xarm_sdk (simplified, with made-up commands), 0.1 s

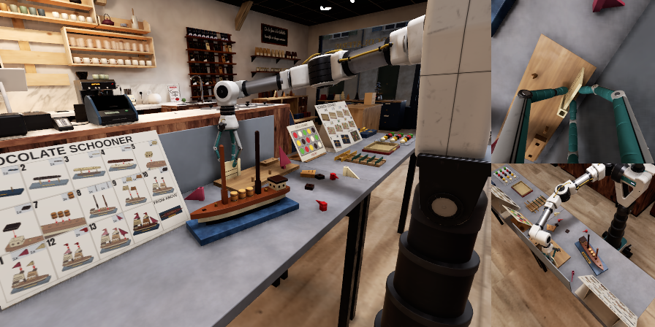R 713 -131 79, -1 0 -100, 100 0 -1, 26, tips 0 -19 199, 17 10 199, -17 9 199. Base. Camera -13 535 386, 66 -69 -30, -73 -68 -3
arm.set_servo_cartesian([712.7, -130.8, 79.0, -179.6, 0.0, 89.9])
arm.set_gripper_position(125)
arm.move_thumb(0.0, -18.9, 199.1)
arm.move_index(16.9, 10.0, 199.4)
arm.move_middle(-16.7, 9.5, 199.2)
base.move(0.0, 0.0, 0.0)

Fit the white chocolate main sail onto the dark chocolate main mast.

arm.set_servo_cartesian([712.7, -130.6, 79.0, -179.6, -0.1, 89.9])
arm.set_gripper_position(84)
arm.move_thumb(0.0, -15.0, 199.1)
arm.move_index(12.9, 7.0, 199.4)
arm.move_middle(-12.8, 7.5, 199.2)
base.move(0.0, 0.1, 0.0)
